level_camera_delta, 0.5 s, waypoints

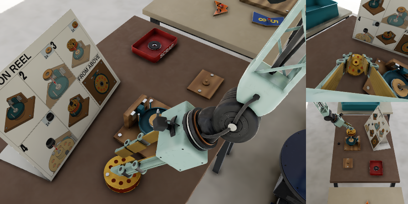R -72 671 371, -70 70 9, 13 0 99, 41. Camera 760, 1 76 65, 100 -1 0

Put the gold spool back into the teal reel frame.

R500529499500501500500
